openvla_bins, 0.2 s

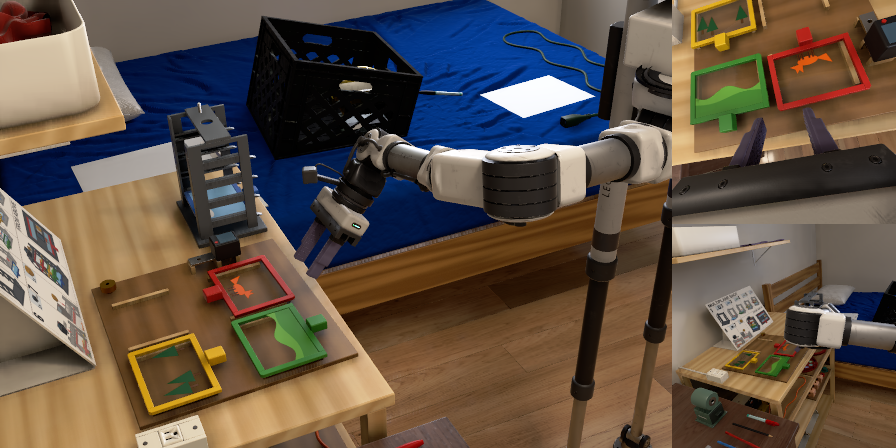R -47 65 1442, -54 82 19, -40 -45 80, 48. Base. Camera 878, -5 -85 -52

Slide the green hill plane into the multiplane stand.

135 146 98 128 126 125 112 128 128 128
